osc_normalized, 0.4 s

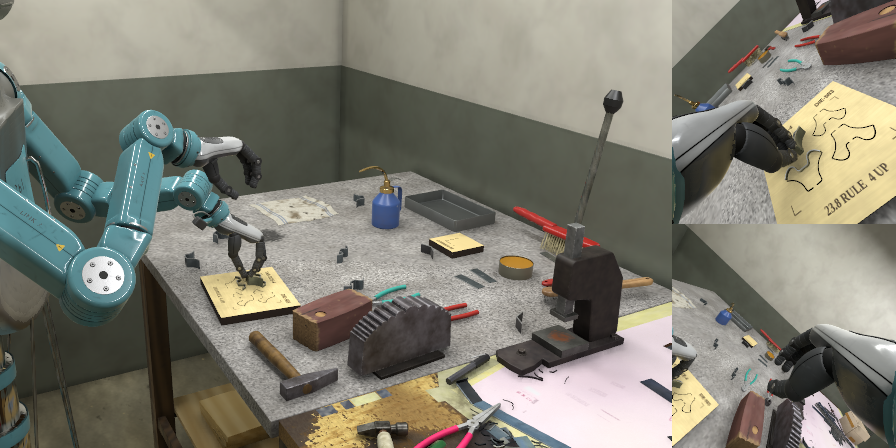R 505 -33 306, 42 20 -88, 82 34 47, 24, tips 15 27 125, 24 67 125, 7 66 125. L 535 160 44, 3 -8 -100, -100 -7 -2, 0, tips 15 -37 124, 23 -50 124, 7 -54 125. Base. Camera 366 -1319 717, 23 91 -35, 97 -23 2

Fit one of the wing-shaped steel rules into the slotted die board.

[0.000, 0.000, 0.000, 0.000, 0.000, 0.000, 0.51, 0.000, 0.000, 0.000, 0.000, 0.000, 0.000, 0.000, 0.000, 0.000, -0.007, -0.012, -0.015, 0.015, -0.102, 0.019, 1.00, 0.000, 0.000, 0.000, 0.000, 0.000, 0.000, 0.000, 0.000, 0.000, 0.000, 0.000, 0.000]
